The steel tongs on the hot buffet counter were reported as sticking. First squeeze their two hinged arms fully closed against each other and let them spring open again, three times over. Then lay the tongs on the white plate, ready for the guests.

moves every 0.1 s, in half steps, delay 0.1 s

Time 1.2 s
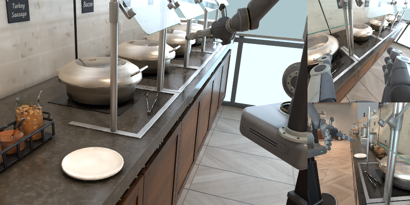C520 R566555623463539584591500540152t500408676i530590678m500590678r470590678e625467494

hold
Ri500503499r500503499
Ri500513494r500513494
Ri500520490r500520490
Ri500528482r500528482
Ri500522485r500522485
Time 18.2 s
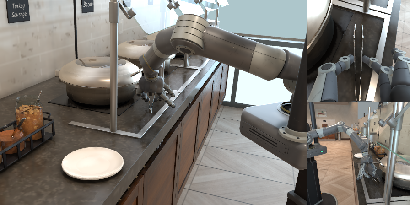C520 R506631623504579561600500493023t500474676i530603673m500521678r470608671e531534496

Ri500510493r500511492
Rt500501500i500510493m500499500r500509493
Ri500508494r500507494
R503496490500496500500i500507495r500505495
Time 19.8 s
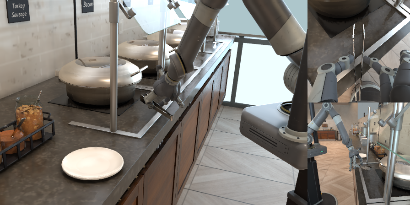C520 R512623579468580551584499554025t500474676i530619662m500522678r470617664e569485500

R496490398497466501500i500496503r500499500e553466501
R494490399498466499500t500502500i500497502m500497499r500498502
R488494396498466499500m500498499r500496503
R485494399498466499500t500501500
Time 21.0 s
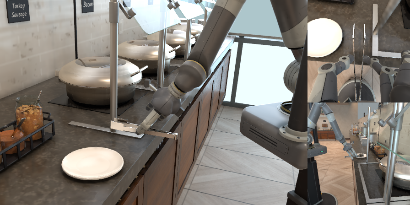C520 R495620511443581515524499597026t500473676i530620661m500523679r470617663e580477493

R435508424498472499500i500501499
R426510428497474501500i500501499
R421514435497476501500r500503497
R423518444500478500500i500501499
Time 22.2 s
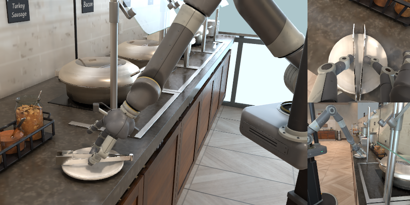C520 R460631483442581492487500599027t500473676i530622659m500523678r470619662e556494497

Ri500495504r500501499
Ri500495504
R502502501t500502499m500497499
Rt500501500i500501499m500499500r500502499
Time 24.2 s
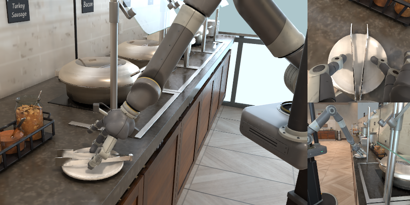C520 R460632483441581492487500599070t500452676i530624657m500546678r470621660e556494497

R504478502
R510464503r500503497
R517452502
R528442502
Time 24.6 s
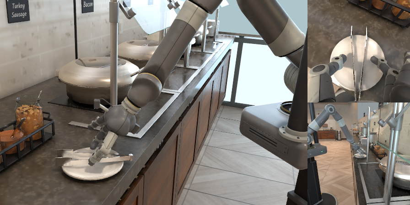C520 R462624483441581492487500599070t500452676i530624657m500546678r470620661e562489497

R540436504r500503497
R546436507
R546442507r500503497
R538454505r500506494
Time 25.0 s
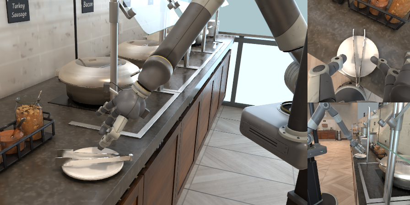C520 R471612484441580492487500599070t500452676i530624657m500546678r470618663e576479497

R531464504
R521480502
R508494502
hold
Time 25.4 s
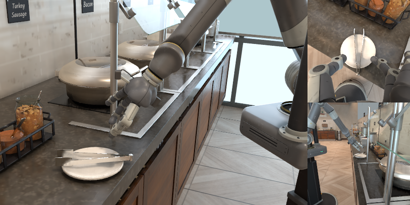C520 R477605485441581492487500599070t500452676i530624657m500546678r470619662e583476498

Rr500506495
Rr500503497
Rr500503497
Rr500503497
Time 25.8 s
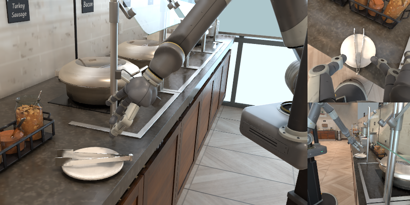C520 R476605485441581492487500599070t500452676i530624657m500546678r470622660e583476498

hold
hold
hold
hold
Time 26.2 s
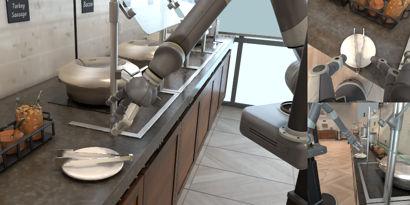C520 R476605485441581492487500599070t500452676i530624657m500546678r470624657e583476498

hold
hold
hold
hold
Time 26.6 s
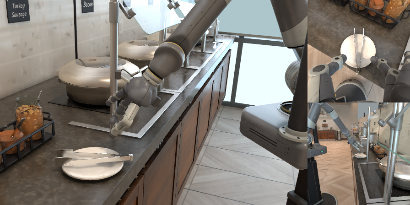C520 R476605485441581492487500599070t500452676i530624657m500546678r470624657e583476498

hold
hold
hold
hold
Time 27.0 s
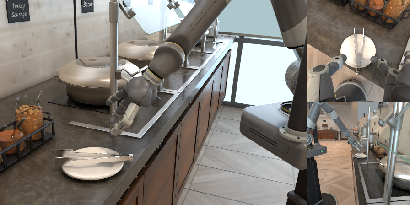C520 R476605485441581492487500599070t500452676i530624657m500546678r470624657e583476498

done
